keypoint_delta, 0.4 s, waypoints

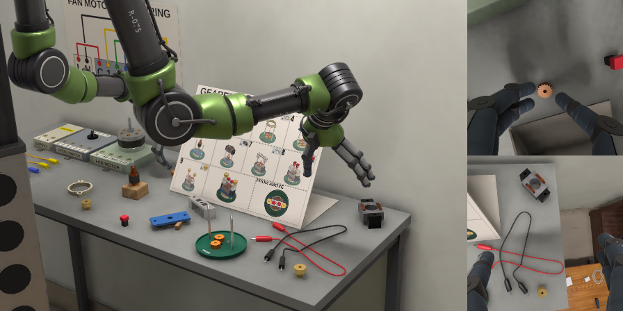R 196 674 1459, 30 94 17, 79 -14 -59, 126, tips 0 -75 146, 12 74 147, -12 74 147. L -192 814 1883, 1 100 0, 87 -1 49, 25, tips 0 22 145, 12 -20 146, -12 -20 147. Base. Camera 855, -1 39 92, 100 4 0

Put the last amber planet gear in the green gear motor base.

R500500500 L504527500494501497503500499t500500500i500500500m500500500
